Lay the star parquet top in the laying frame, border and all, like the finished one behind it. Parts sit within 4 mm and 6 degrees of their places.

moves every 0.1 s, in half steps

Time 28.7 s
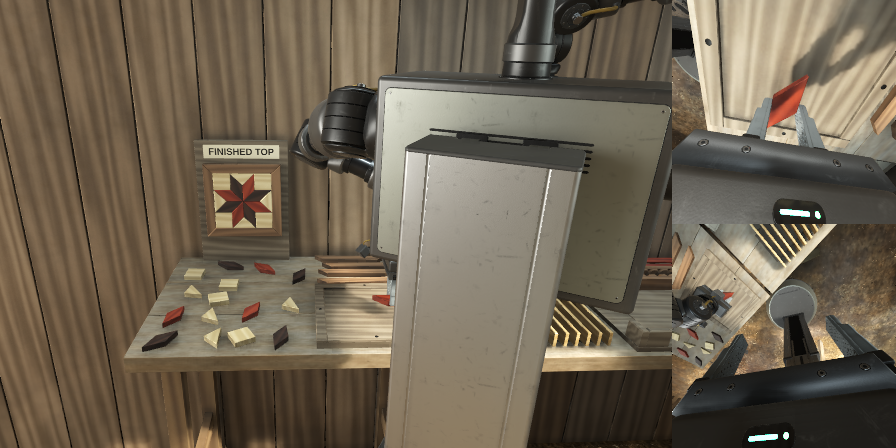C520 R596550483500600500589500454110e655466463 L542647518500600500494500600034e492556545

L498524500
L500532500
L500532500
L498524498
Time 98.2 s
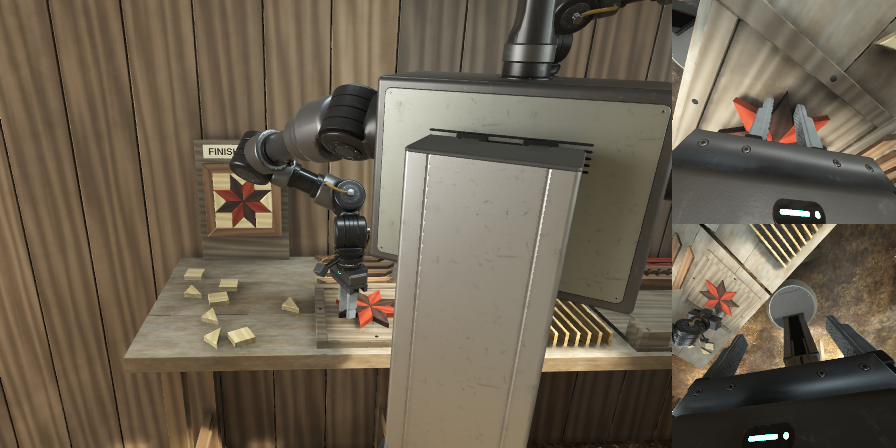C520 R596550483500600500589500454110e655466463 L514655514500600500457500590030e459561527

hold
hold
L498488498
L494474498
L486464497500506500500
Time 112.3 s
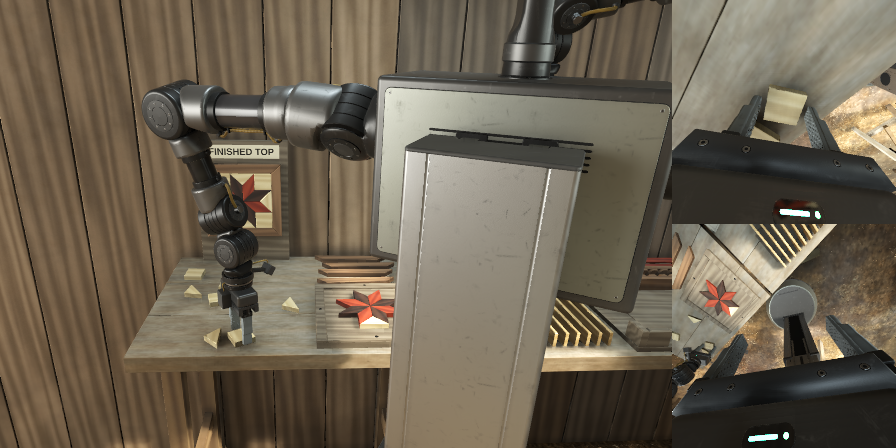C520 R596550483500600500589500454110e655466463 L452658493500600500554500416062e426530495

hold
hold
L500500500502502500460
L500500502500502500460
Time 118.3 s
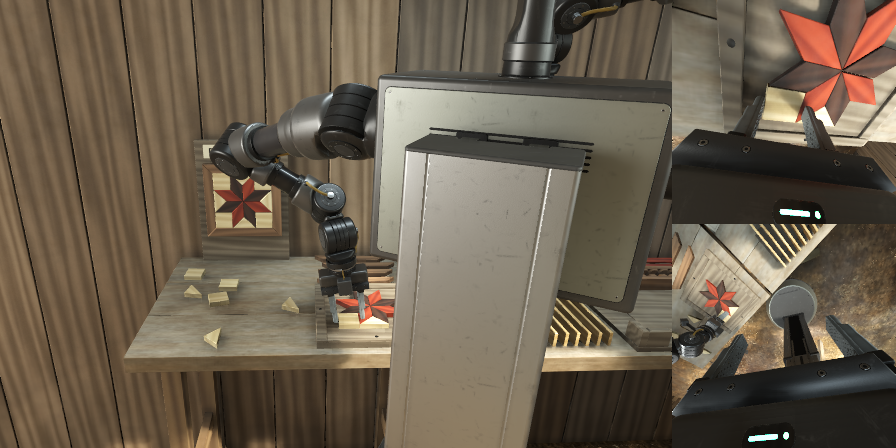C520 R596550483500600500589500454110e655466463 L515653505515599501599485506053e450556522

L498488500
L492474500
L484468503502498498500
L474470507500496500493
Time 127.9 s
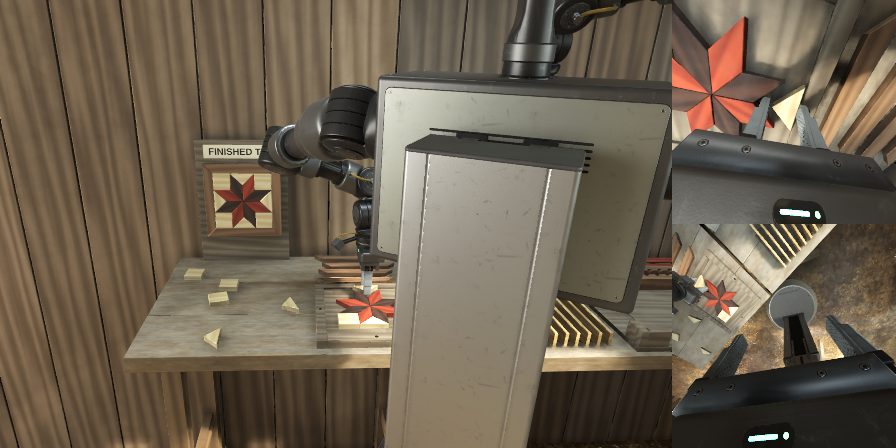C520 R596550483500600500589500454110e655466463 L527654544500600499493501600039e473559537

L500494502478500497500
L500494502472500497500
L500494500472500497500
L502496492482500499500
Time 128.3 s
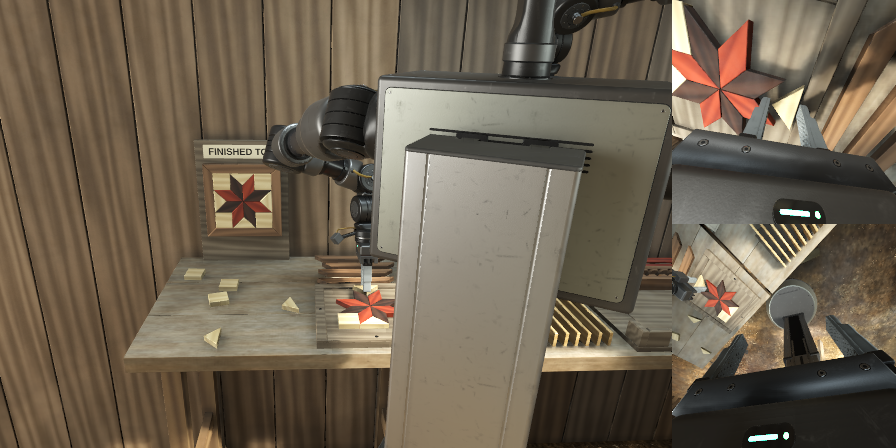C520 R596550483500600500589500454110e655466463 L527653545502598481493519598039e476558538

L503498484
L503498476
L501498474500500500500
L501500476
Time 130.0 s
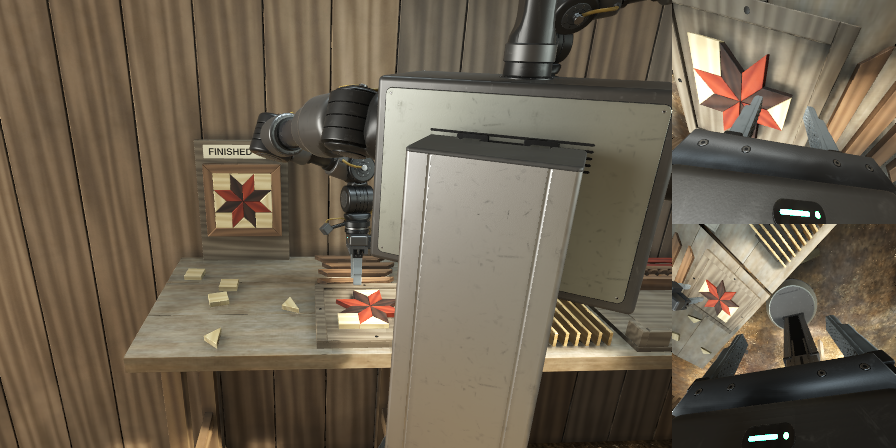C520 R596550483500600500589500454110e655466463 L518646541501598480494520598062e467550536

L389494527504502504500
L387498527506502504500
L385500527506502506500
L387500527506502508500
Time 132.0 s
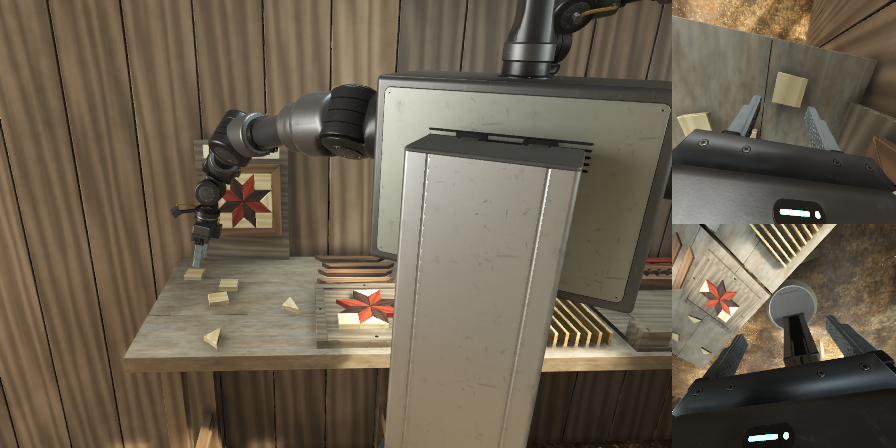C520 R596550483500600500589500454110e655466463 L406648571478598499499501600062e451551524

L478512509
L492506504e516518507
Le500502500
hold
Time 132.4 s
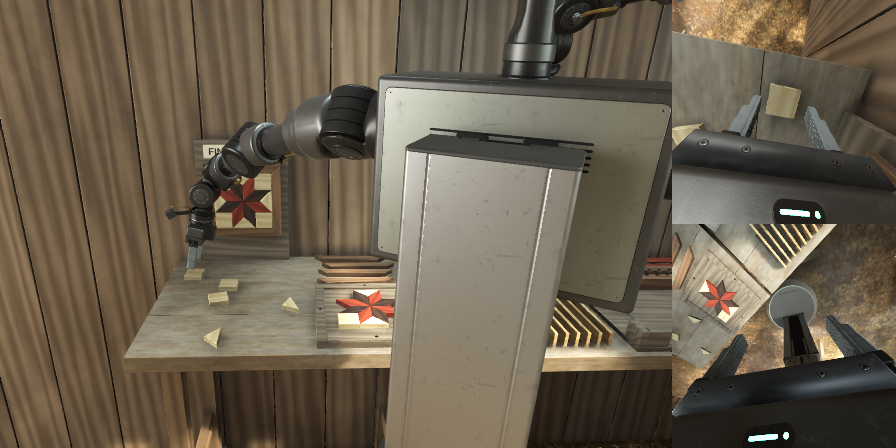C520 R596550483500600500589500454110e655466463 L403650572478598500499500600062e456556527

hold
hold
hold
hold
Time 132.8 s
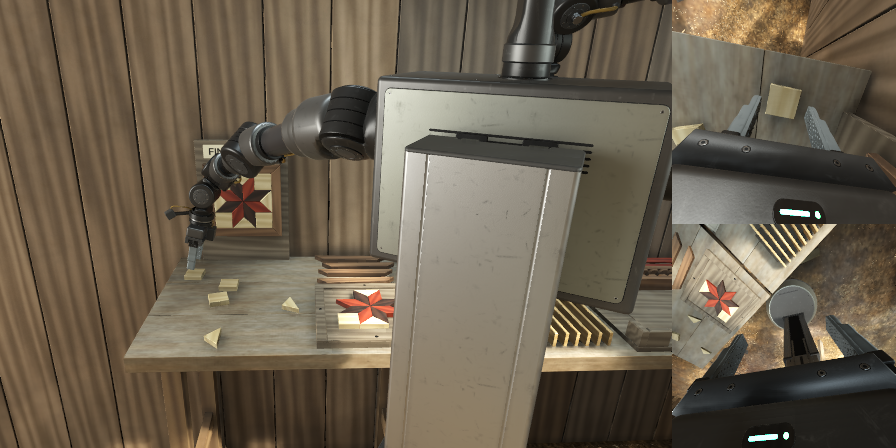C520 R596550483500600500589500454110e655466463 L403650572478598500499500600062e455556527

L502510500
L502520500
L502530500
L500532500502500502500
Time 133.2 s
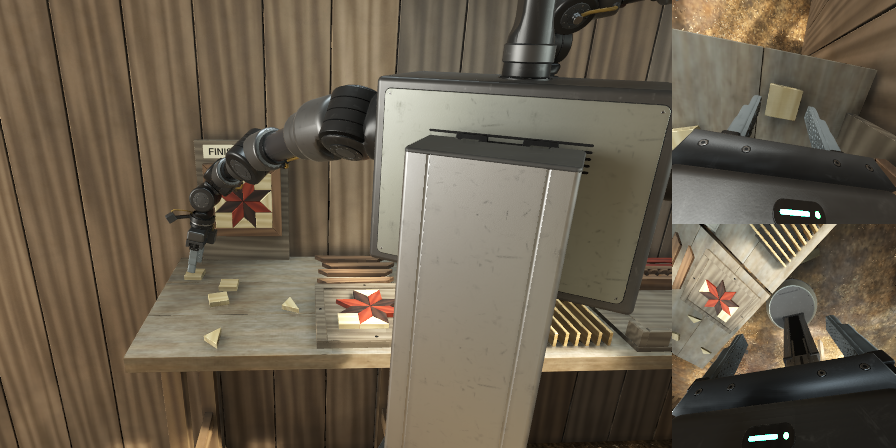C520 R596550483500600500589500454110e655466463 L403654572478598500499500600062e459561527

L502528500
L502518500500500500500
L502508500
hold
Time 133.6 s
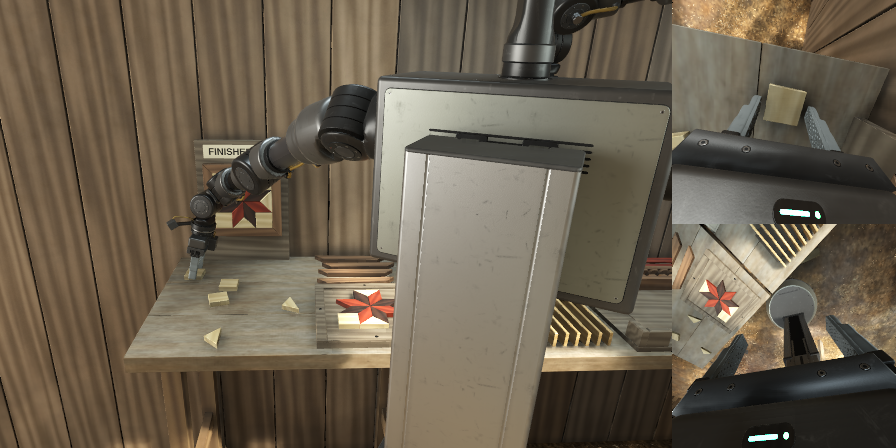C520 R596550483500600500589500454110e655466463 L404658572478597500499500600062e461566526

hold
L500500500500500500460
L500500500500500500460
L500498500500500500460
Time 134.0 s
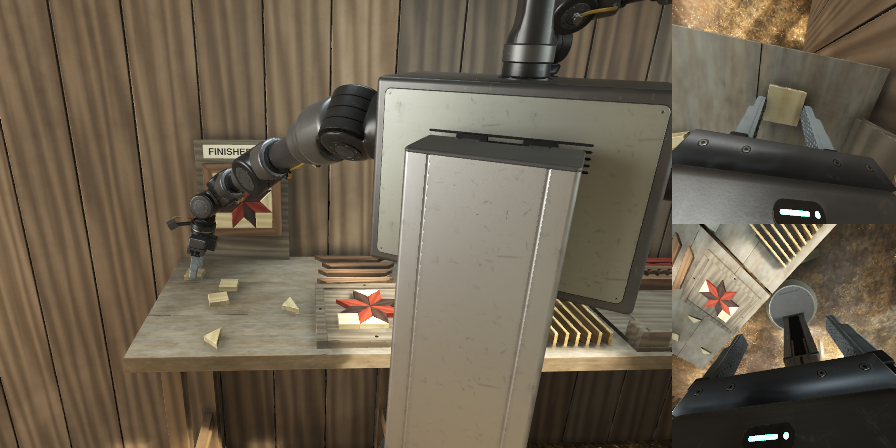C520 R596550483500600500589500454110e655466463 L404658572478597500499500600049e461567526

L500498500500500500460
L500498500500500500490
L502500500500500500490
L502500500500500500490
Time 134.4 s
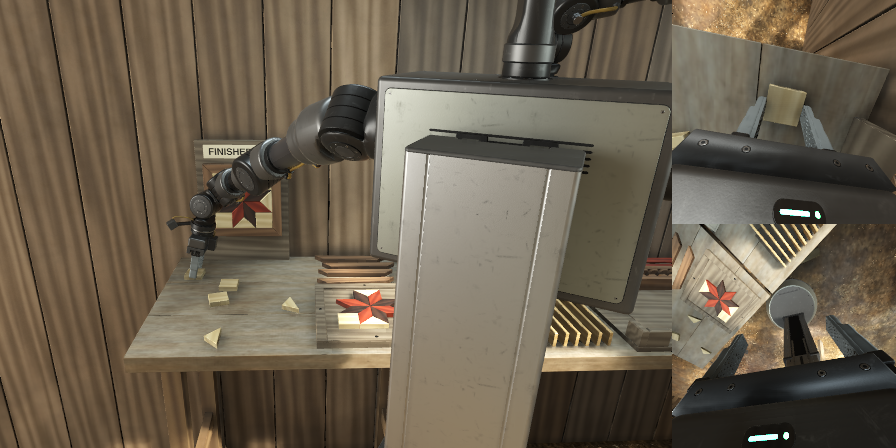C520 R596550483500600500589500454110e655466463 L404658572478597500499500600048e461567526

hold
hold
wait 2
L498486500e484472501
L500470498
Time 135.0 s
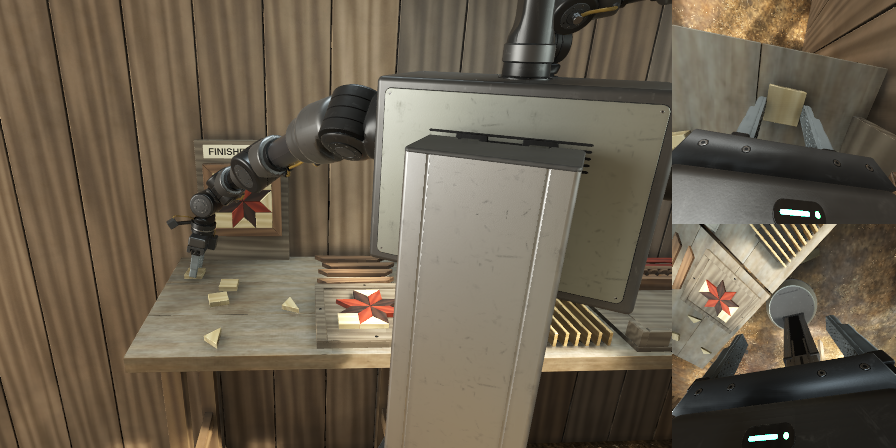C520 R596550483500600500589500454110e655466463 L403656572477597500499500600048e461565527

L510452494
L526444491500500500500
L553446484
L577458475
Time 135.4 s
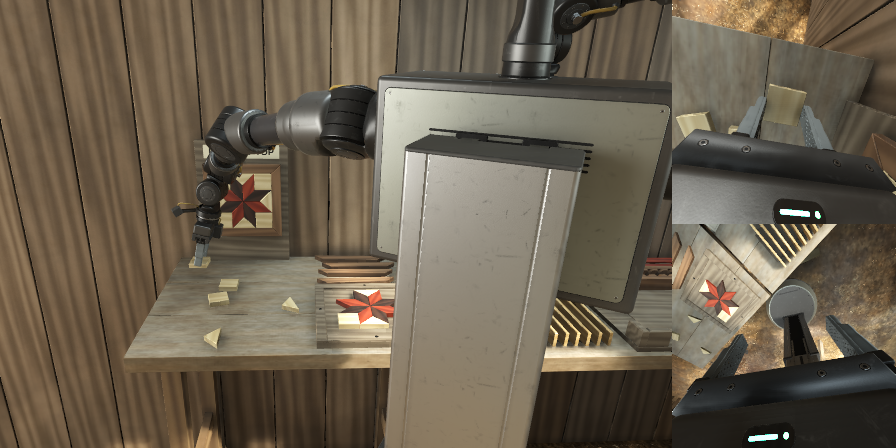C520 R596550483500600500589500454110e655466463 L410646570477597500499500600048e448547523

L599472470500498500500
L607486469
L613496469
L613502469498498498500
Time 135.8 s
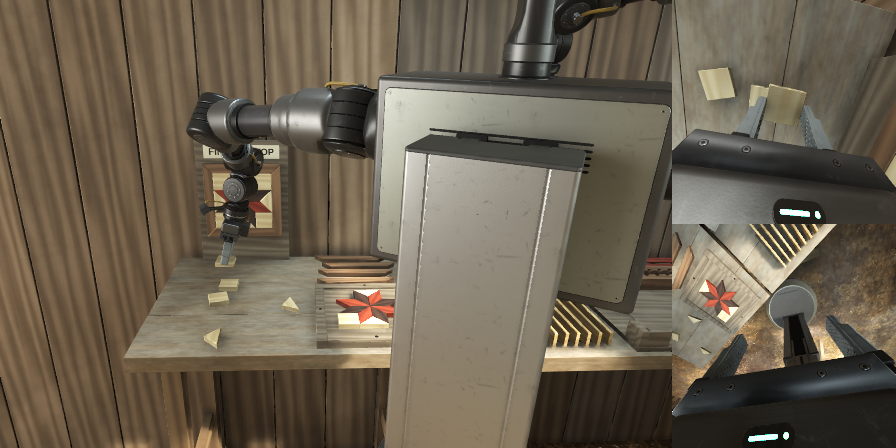C520 R596550483500600500589500454110e655466463 L431643564477597500498499600048e440539516

L614504467
L612504467
L612502467500498500500e517502521
L614500467e525502529
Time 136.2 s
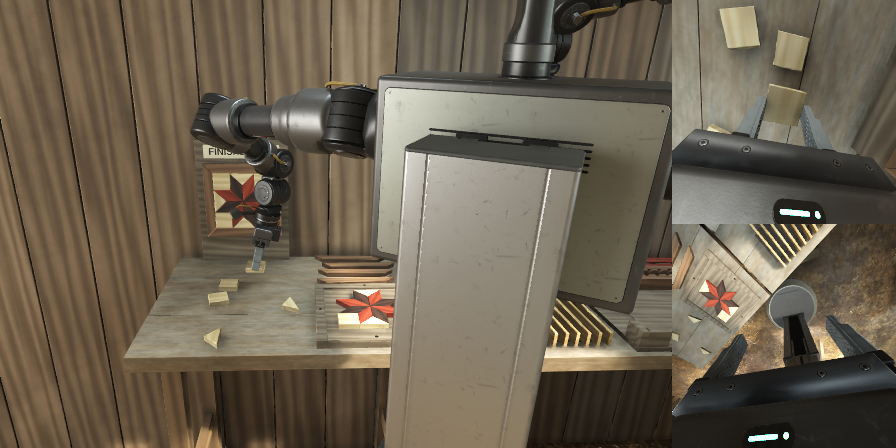C520 R596550483500600500589500454110e655466463 L454644557477597500497499600048e441539517

L611500469
L609500469498498498500
L610500467
L612500467498498500500
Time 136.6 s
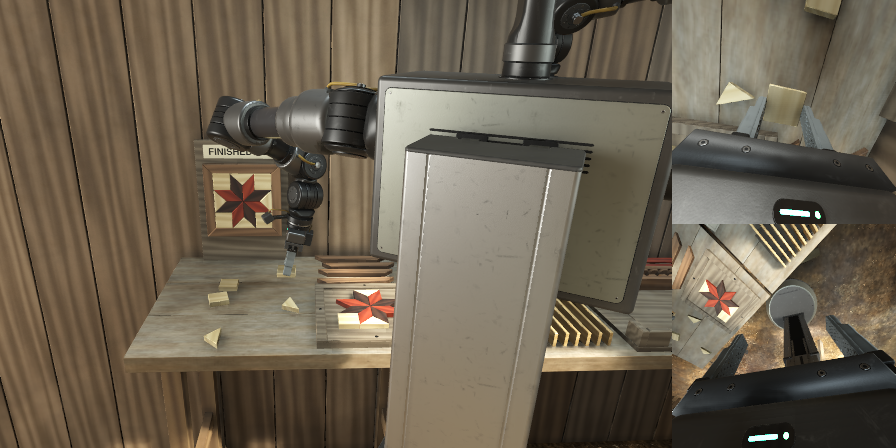C520 R596550483500600500589500454110e655466463 L476644550477597500496499600048e448541524

L611502469
L611504469500498500500e574510557
L612506467e585498562
L607506471500498500500e599490564
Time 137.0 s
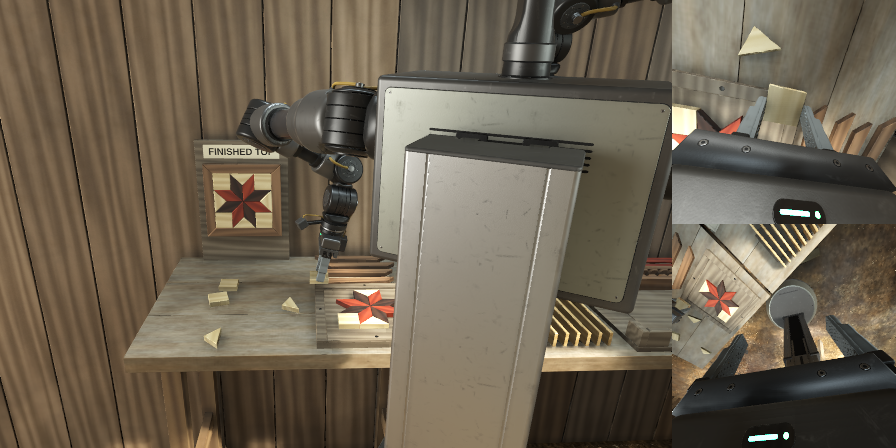C520 R596550483500600500589500454110e655466463 L498645543477597500495499600048e462544535

L593510474498498500500e590498552
L575510479
L549510484
L526506491
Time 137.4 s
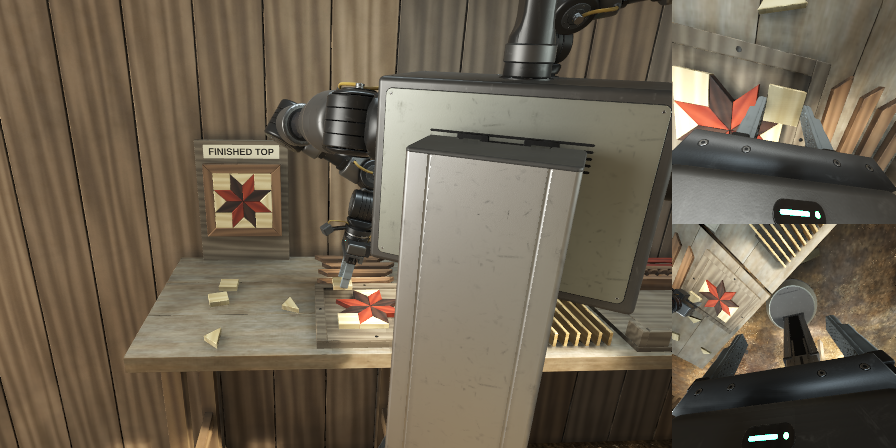C520 R596550483500600500589500454110e655466463 L512647539477597499494500600048e478545543

L508504496
hold
hold
hold
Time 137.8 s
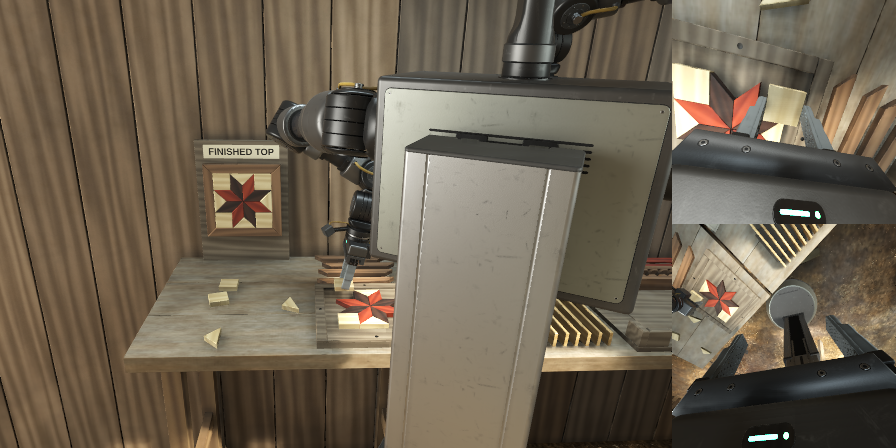C520 R596550483500600500589500454110e655466463 L512647539477597499494500600048e479545543

hold
L500510500
L500520500
L500530500
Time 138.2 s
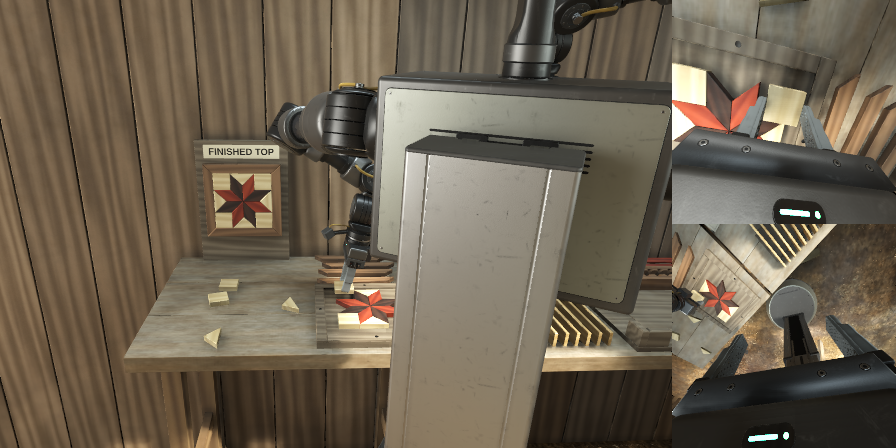C520 R596550483500600500589500454110e655466463 L512650539477597499494500600048e479547543

L500530500
L502524500
L504514500500500500510
L504506500500500500505
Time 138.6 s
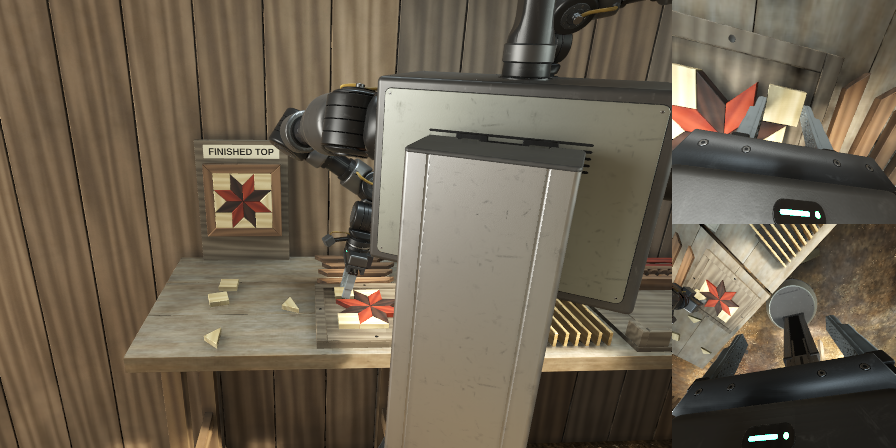C520 R596550483500600500589500454110e655466463 L513654539477597498494500600048e480550543

hold
L500500498
hold
L500496500492500500500
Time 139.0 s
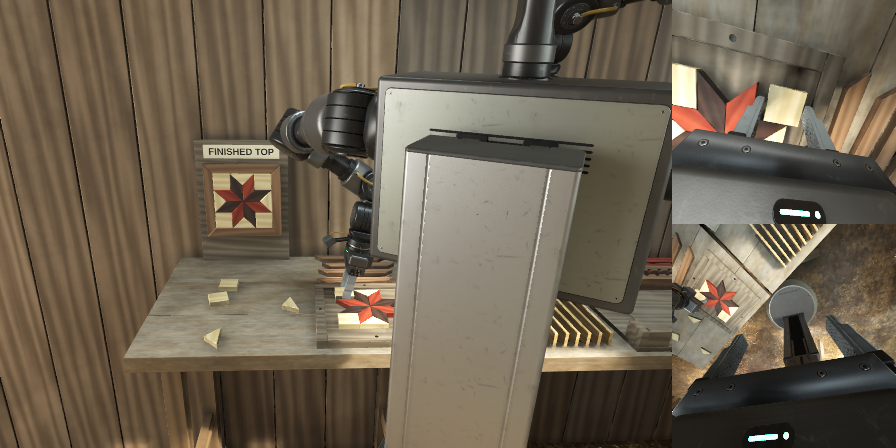C520 R596550483500600500589500454110e655466463 L513654539477597498494501600053e481550543

L500494500484500499500
L500492500480500497500
L500494500480500497500
L500496494486500499500
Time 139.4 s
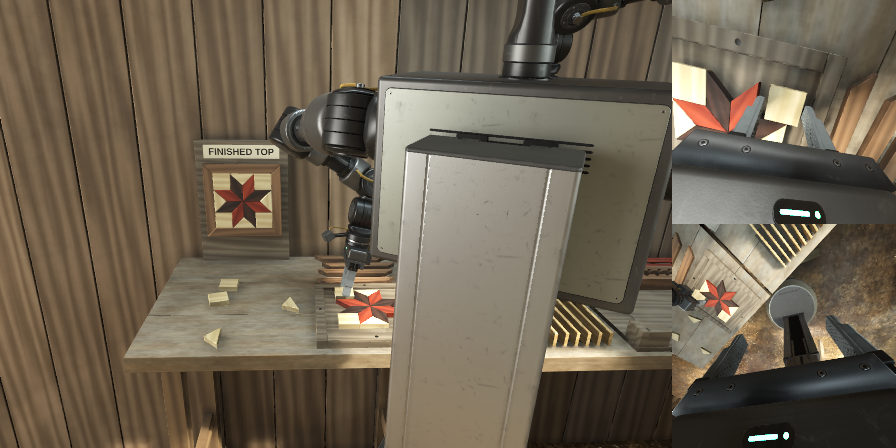C520 R596550483500600500589500454110e655466463 L513653539479597485494514599053e480549543

L503498486
L503498482
L503498482
L501500486
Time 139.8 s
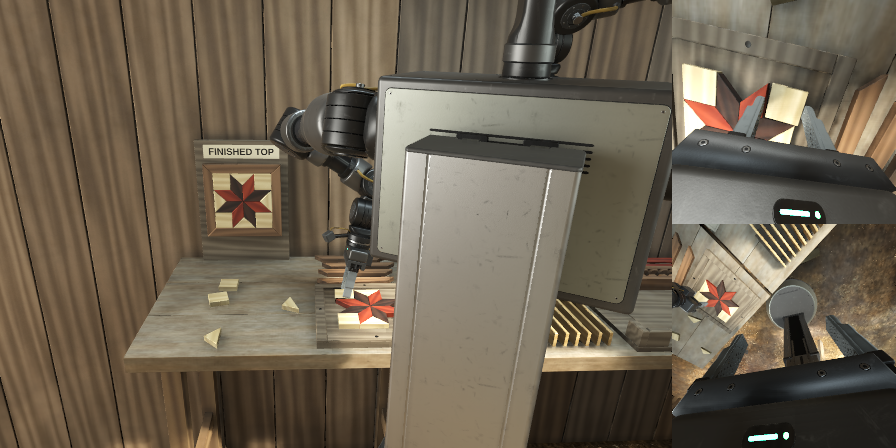C520 R596550483500600500589500454110e655466463 L513653536478596484494515599053e481549543

L500500490
hold
L500500498
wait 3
L500488502
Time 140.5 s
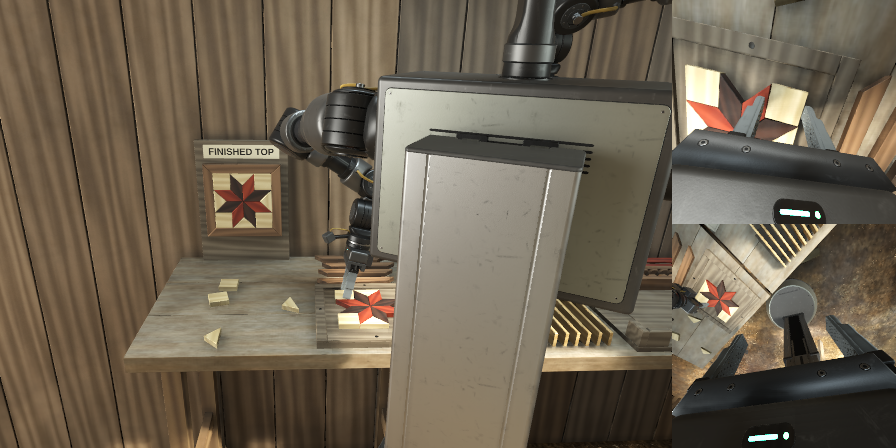C520 R596550483500600500589500454110e655466463 L513653535478596484494515599053e481549543

L498474506
L490468508
L476472507500500500508
L450478510500498498500e453472484
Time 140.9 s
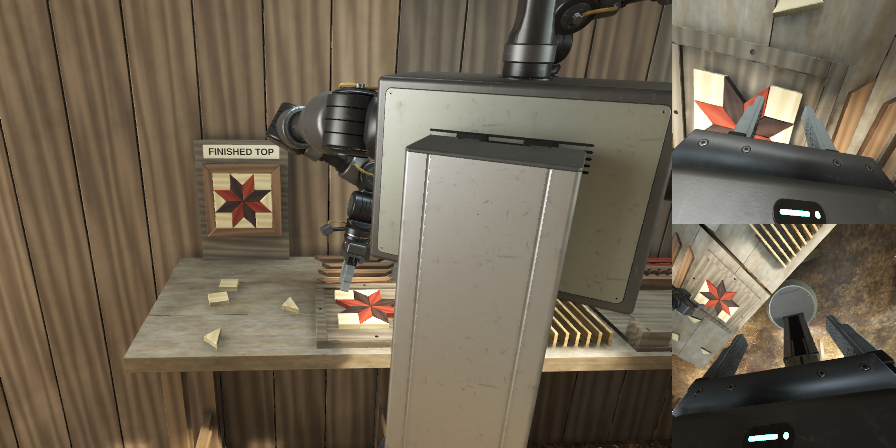C520 R596550483500600500589500454110e655466463 L511648536478596484494515599053e477546542

L425482517502498496500
L405490522504500494500
L399496524506500494500
L397498524506500492500
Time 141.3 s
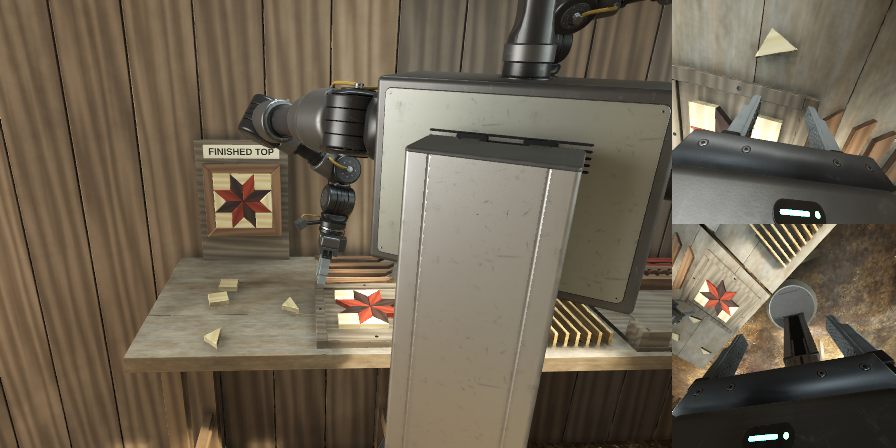C520 R596550483500600500589500454110e655466463 L494645541482597486494513599061e461541535

L397498522506500490500
L397498524508500490500
L399500524511498488500
L399500524511498488500
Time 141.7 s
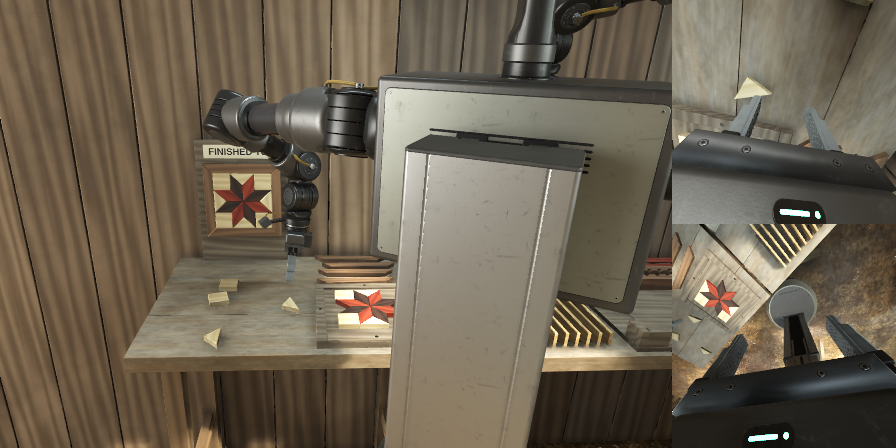C520 R596550483500600500589500454110e655466463 L473645546489599491494508600061e445538522

L395500523511500488500
L397500524508500490500
L397502524508500490500
L401508524506500492500
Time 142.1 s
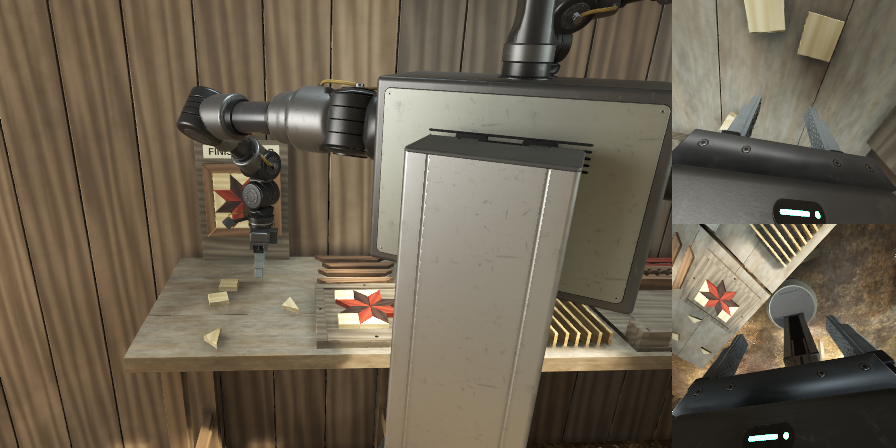C520 R596550483500600500589500454110e655466463 L452645551497600497494503600061e436535511

L403514524506500494500
L415520520
L431520517502498498500
L458516510
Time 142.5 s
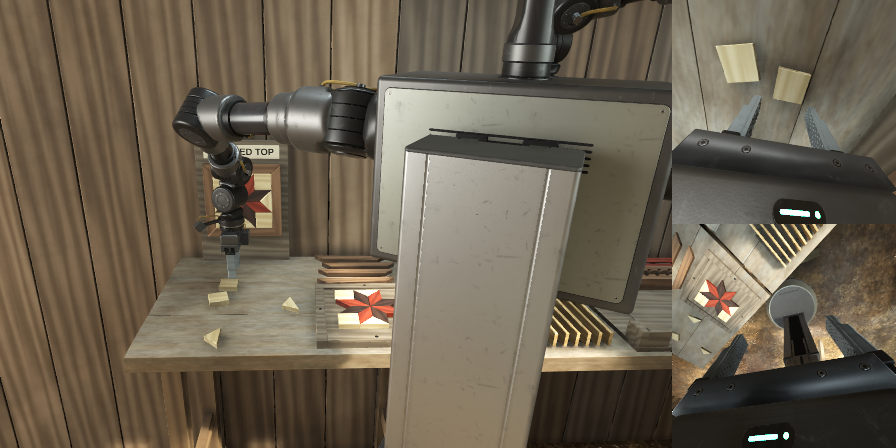C520 R596550483500600500589500454110e655466463 L435649555500600499494501600061e435537510

L478510505
L494506502
hold
hold
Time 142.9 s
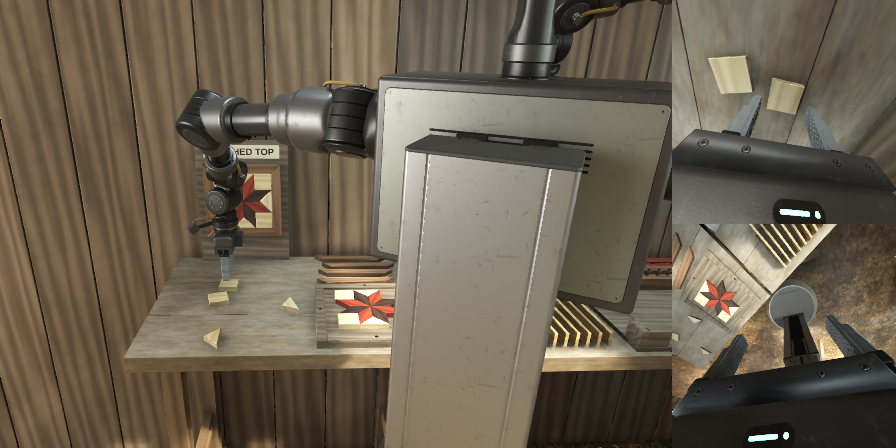C520 R596550483500600500589500454110e655466463 L432650556500600500494500600061e436538511

hold
hold
L500510500500502500500
L500520500
L500532500e515512519
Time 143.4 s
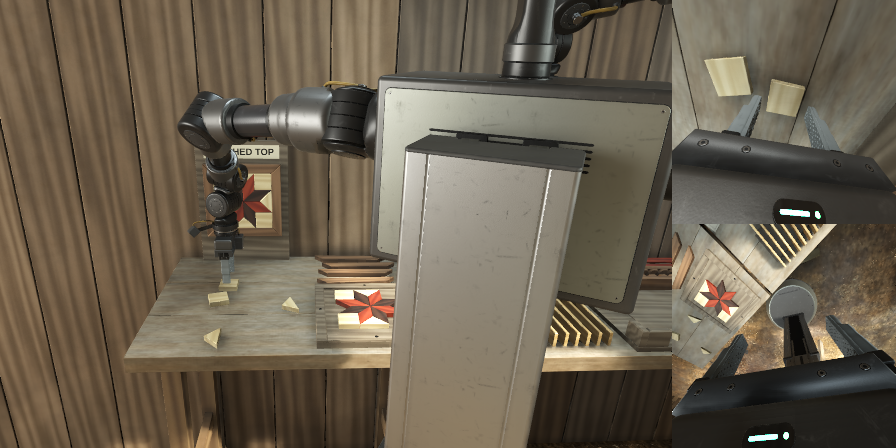C520 R596550483500600500589500454110e655466463 L432653556500600500494500600061e437539512

L498534500e517512521
L500528502
L498518500502500500500
hold
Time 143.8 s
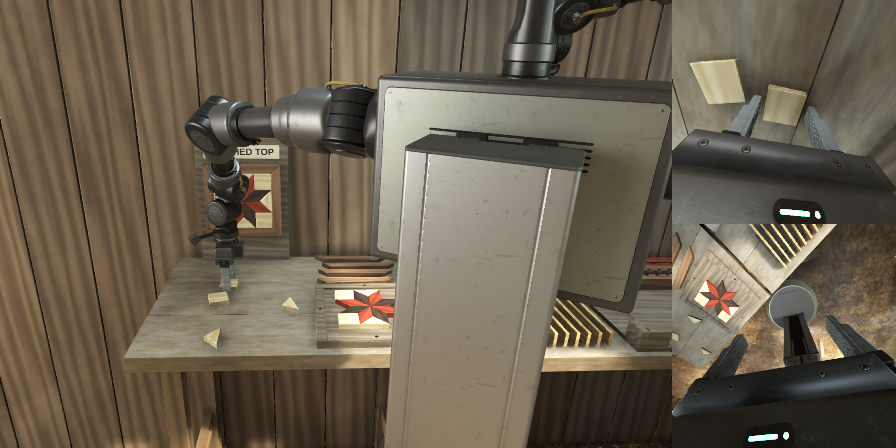C520 R596550483500600500589500454110e655466463 L431658556500600500494500600061e440541515

L500500498
hold
L500500500500500500460
L500500500500500500460
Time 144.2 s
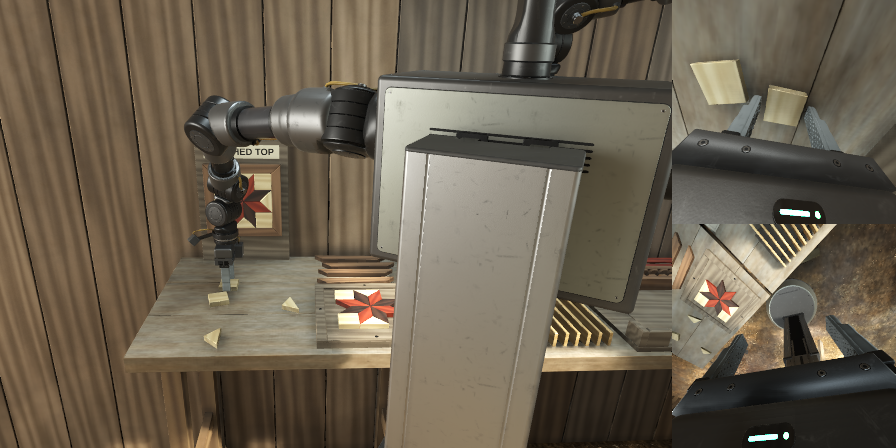C520 R596550483500600500589500454110e655466463 L431658556500600500494500600061e440541515

L500500500500500500460
L500498500500500500460
L500498500500500500490
L502498500500500500490
L502500500500500500490
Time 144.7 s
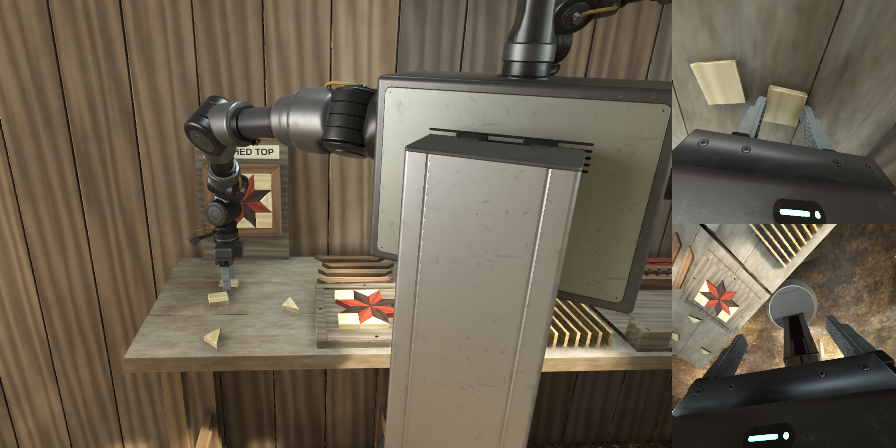C520 R596550483500600500589500454110e655466463 L431658556500600500494500600048e440541515

hold
L500500498
hold
hold
hold
